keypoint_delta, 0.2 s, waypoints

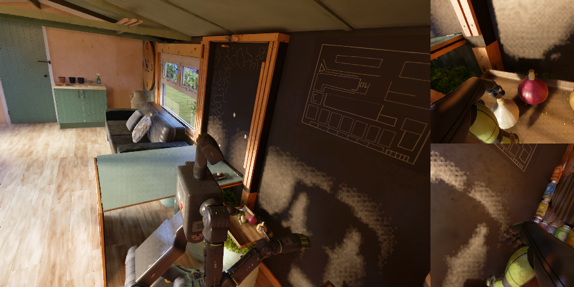R 519 831 839, 70 63 32, 66 -75 3, 70, tips 15 4 124, 21 89 125, 4 90 125, -12 90 122, -28 92 108. L 338 1139 1360, 45 89 2, -26 15 -96, 76, tips 15 -2 125, 24 -92 126, 6 -92 125, -10 -40 66, -21 -39 60. Base. Camera 1761, 4 37 93, 99 -11 0

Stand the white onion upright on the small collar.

R500499501502498499496505500t500499500i500500500m500500500r500500500l500500500 L499501500505498510499501489t500495500i500507500m500509500l500500500 B501500500
